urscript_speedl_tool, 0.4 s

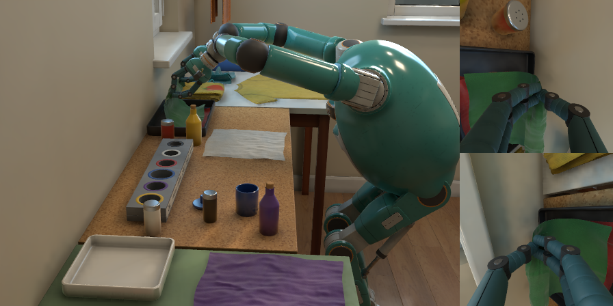R -168 529 2075, -70 71 6, 71 70 -6, 0, tips 0 -6 145, 12 3 147, -12 0 146. L -180 528 1869, -71 70 6, -70 -71 5, 0, tips 0 10 145, 12 -1 145, -12 -2 147. Base. Camera 663, 0 37 93, 100 0 0

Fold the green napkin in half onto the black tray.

speedl(in_tool([-0.001, 0.017, 0.068, -0.02, 0.01, -0.01]), a=5) # right
rq_move(255) # right
set_thumb([0.000, 0.000, 0.000]) # right
set_index([0.000, 0.000, 0.000]) # right
set_middle([0.000, 0.000, 0.000]) # right
speedl(in_tool([0.001, -0.017, 0.069, 0.02, -0.01, -0.01]), a=5) # left
rq_move(254) # left
set_thumb([0.000, 0.000, 0.000]) # left
set_index([0.000, 0.000, 0.000]) # left
set_middle([0.000, 0.000, 0.000]) # left
set_base([0.000, 0.000, 0.000])
